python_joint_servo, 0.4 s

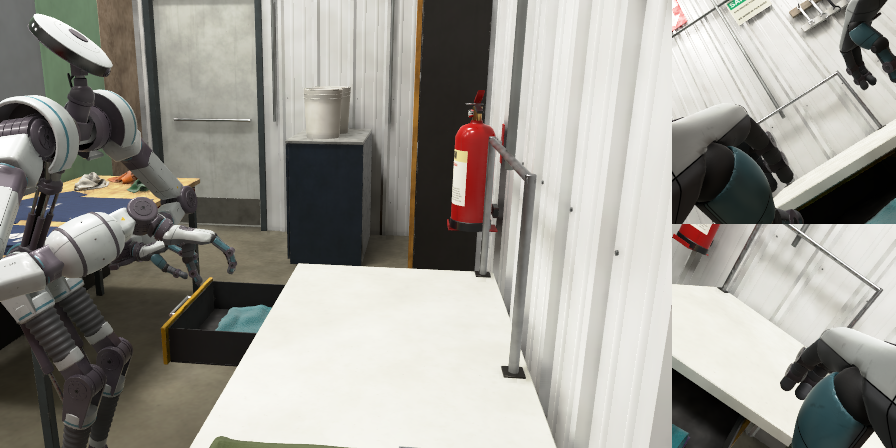R joints 30 54 -31 140 5 -69 55, 569 -201 932, 37 3 -93, 93 8 37, 81, tips 21 8 153, 30 108 155, 6 109 154. L joints 43 46 -100 133 -78 -92 95, 384 58 845, 81 -6 -58, -58 5 -81, 31, tips 22 -32 153, 30 -84 155, 5 -84 155. Torso joints 487. Base. Camera 1114 -1736 1502, -13 96 -26, 99 13 0
right.servo_j([0.522, 0.945, -0.543, 2.450, 0.083, -1.200, 0.968])
right.gripper.move(0.081)
right.move_thumb(0.021, 0.008, 0.153)
right.move_index(0.030, 0.108, 0.155)
right.move_middle(0.006, 0.109, 0.154)
left.servo_j([0.744, 0.805, -1.749, 2.317, -1.364, -1.602, 1.659])
left.gripper.move(0.031)
left.move_thumb(0.022, -0.032, 0.153)
left.move_index(0.030, -0.084, 0.155)
left.move_middle(0.005, -0.084, 0.155)
torso.move(0.487)
base.move(0.000, 0.000, 0.000)

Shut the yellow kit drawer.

right.servo_j([0.537, 0.987, -0.521, 2.433, 0.121, -1.156, 0.979])
right.move_thumb(0.022, 0.008, 0.153)
right.move_index(0.030, 0.109, 0.154)
right.move_middle(0.006, 0.108, 0.155)
left.servo_j([0.697, 0.714, -1.800, 2.167, -1.574, -1.678, 1.711])
